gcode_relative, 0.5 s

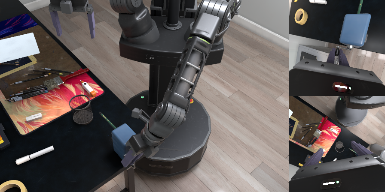R 314 -340 1081, 0 0 -100, 0 100 0, 110. L 653 -113 821, 10 -47 -88, -64 64 -42, 15. Camera 1132 -9 1644, -69 -7 -72, -11 99 0

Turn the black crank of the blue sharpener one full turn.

T1 G91 G1 X-0.4 Y-0.2 Z0.0
T2 G91 G1 X-17.3 Y17.6 Z38.6 A0.0 B0.0 C0.0 S0.1
